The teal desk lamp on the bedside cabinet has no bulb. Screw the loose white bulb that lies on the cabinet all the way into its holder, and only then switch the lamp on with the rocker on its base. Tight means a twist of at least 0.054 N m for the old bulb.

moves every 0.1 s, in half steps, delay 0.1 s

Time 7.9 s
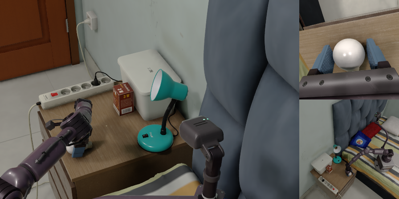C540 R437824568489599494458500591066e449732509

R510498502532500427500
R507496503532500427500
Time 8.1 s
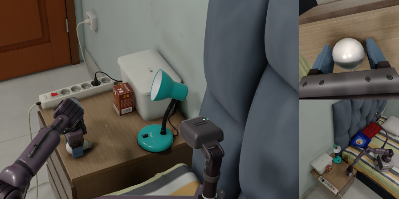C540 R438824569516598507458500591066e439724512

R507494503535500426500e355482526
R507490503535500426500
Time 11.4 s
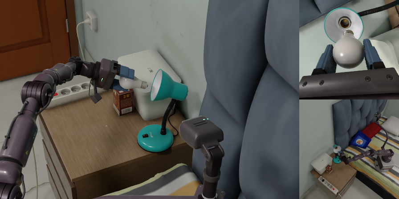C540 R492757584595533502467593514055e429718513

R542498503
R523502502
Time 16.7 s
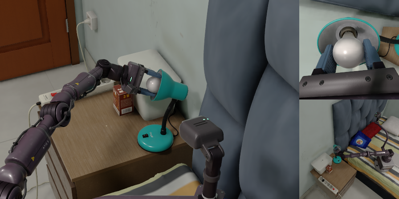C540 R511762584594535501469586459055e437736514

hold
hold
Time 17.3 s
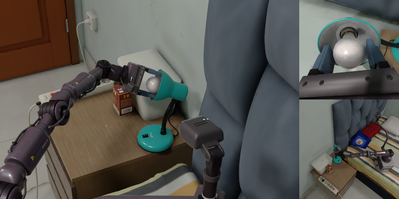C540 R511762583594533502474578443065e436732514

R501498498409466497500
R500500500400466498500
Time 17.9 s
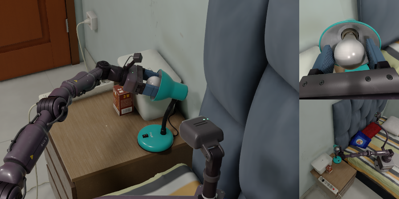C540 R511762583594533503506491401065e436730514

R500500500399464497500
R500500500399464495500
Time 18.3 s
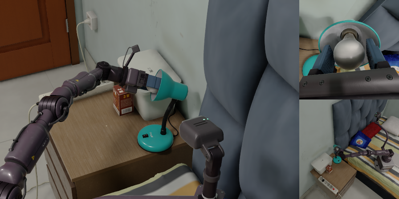C540 R511761583594533503529420447065e437730514

R500502500399466497500
R500500500399464497500
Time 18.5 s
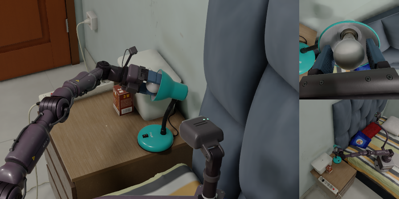C540 R511762583594533503533407485065e437730514

R500500500399464497500
R500500500399464497500
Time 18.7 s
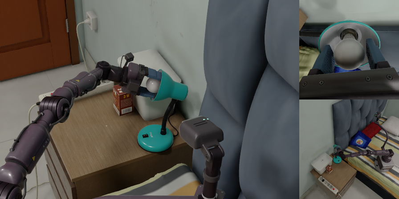C540 R511762583594533503531408525065e437729514

R500500500399466497500
R500500500399466495500
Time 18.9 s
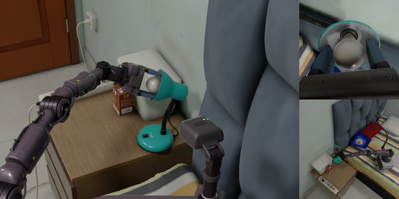C540 R511762583594533503525424561065e438730513

R500500500399464495500
R500500500399464497500
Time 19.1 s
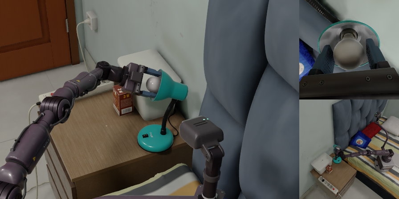C540 R511762583595532503513453587065e438729513

R500500500399466497500
R500500500399466497500
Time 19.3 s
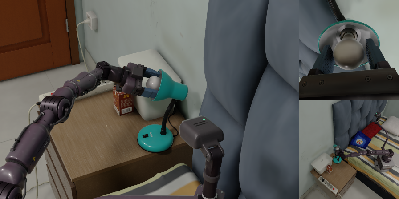C540 R511762583595532503501488599065e438730513

R500500500399464497500
R502498501399464497500
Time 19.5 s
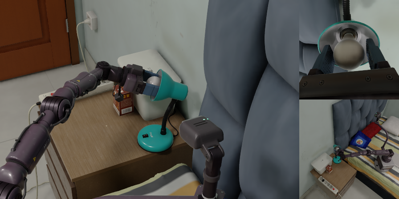C540 R511762583594533503488526596065e438729513

R502500501399466497500
R500500500399466497500
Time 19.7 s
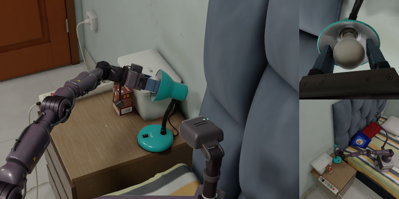C540 R511762583594533503477560577065e438730513

R500500500401466496500
R500500500418472497500
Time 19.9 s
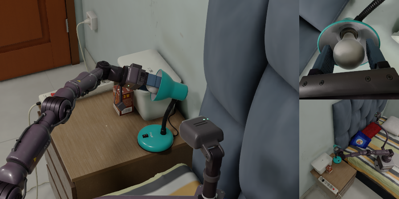C540 R511761583595532503470583546065e439730513

R500500500442480498500
R500500500470490500500
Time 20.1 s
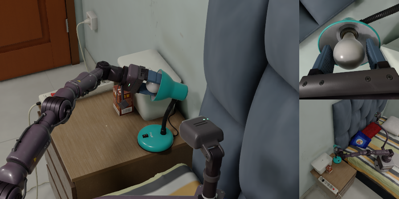C540 R511761583595532503468592523065e439730513

R500500500491496500500
hold
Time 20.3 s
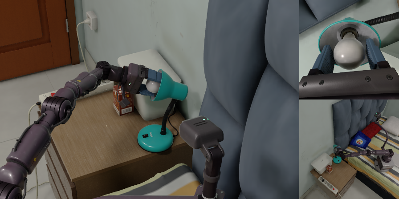C540 R511762583594533503467593519065e439730513

hold
R500500500500500500495
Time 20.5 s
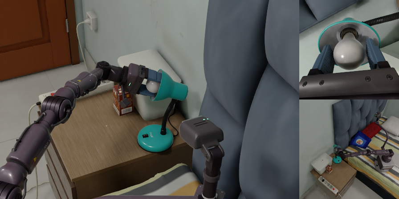C540 R511762583594533503467593519065e439729513

R501500498499502502487
hold
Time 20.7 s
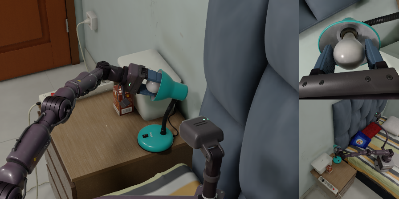C540 R511762583594533503467593519055e439730513

R500500500504502500500
R500500500524508500500
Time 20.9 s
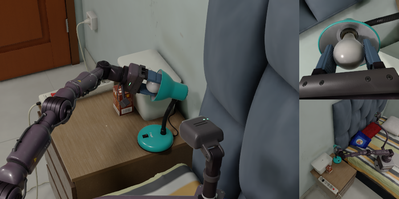C540 R511762583594533502467592520055e439730513

R500500500548516501496
R500500500572526501500
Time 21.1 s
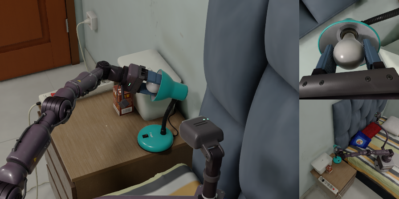C540 R511762583594533502469587537055e439730513

R500500500591532503500
R500500500600534502500
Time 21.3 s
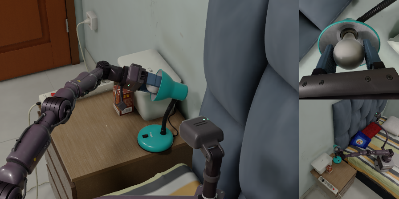C540 R511762583594533502474569567055e438730513

R500502500601536503500
R500502500601536503500e505500498
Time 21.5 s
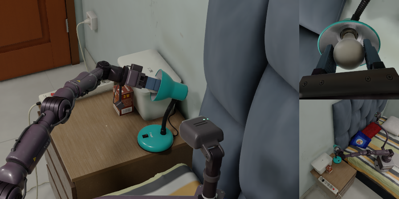C540 R511762583594533502485539591055e438730513

R500502500601534503500
R500502500601534503500
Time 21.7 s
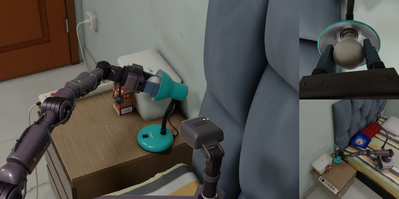C540 R511762583594533502497502600055e439730513

R502502501601536503500
R502502501601536503500
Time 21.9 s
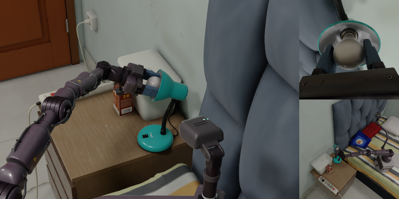C540 R511762583594533502511464593055e439730513

R500502500601534503500
R500502500601534503500
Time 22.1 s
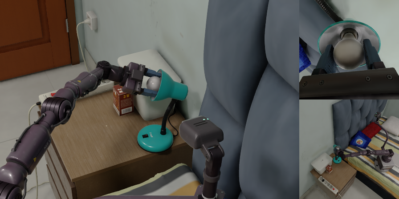C540 R511762583594533502522433571055e438730513

R502500501601536503500
R502500501601536503500
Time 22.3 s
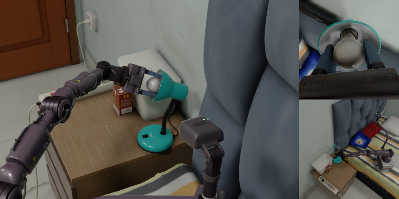C540 R511762583594534502530412537055e438730513

R502500501602536501500
R500500500600536500500
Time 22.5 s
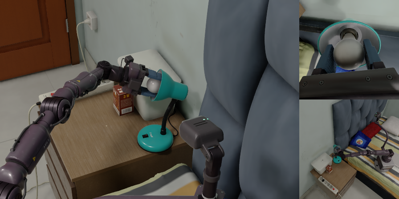C540 R511762583594534502534406498055e438730514

R502500501600536500500
R502500501602536501500
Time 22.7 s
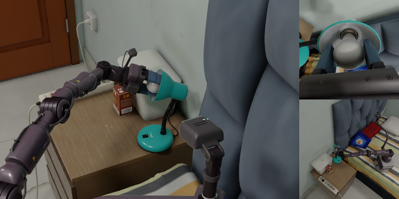C540 R511762583594534502531414459055e438731514

R502500501602536501500
R503500499600536500500
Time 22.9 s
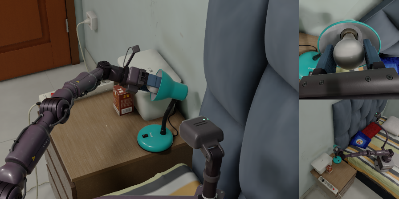C540 R512762583594533502524437426055e437731514

R503500499601534503500
R501500498601534503500
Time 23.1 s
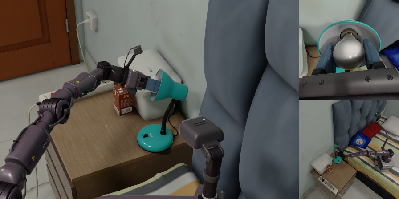C540 R512762583594533502516460410055e437732514

R500500500601536503500
R500500500601536503500
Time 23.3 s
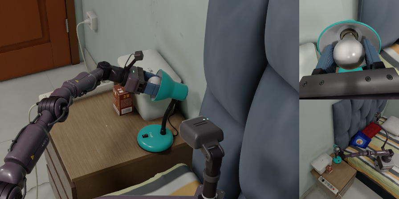C540 R512762583594533502500507400055e436731514

R502500501601536503500
R502500501601536503500
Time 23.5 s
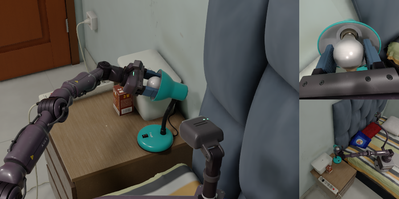C540 R512762583594533502487543411055e436731514

R503500499598534501500e505500498
R500500500581528500500
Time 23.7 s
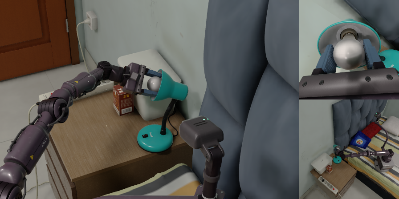C540 R512762583594533502476572435055e436732514

R500500500558520502500
R500500500530510500500
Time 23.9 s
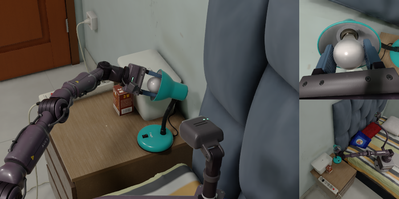C540 R512762583594533502471585455055e436731514

R502500501511504500510
hold
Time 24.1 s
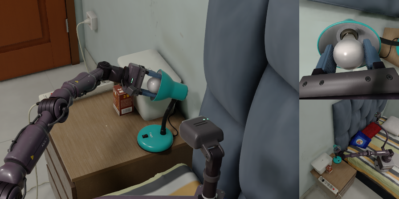C540 R512762583594533502471587460060e437732514

hold
hold
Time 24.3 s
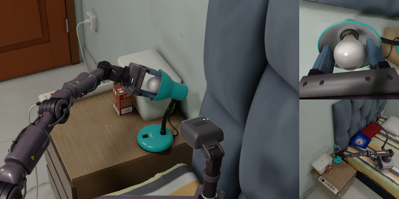C540 R512762583594533502470587460065e437732514

R498500499496498500500
R498500499476492500500
R500500500452484499500
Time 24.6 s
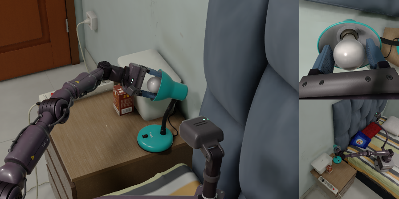C540 R512762583594533502471585457065e437731514

R502500501429474497500
R500500500411468498500
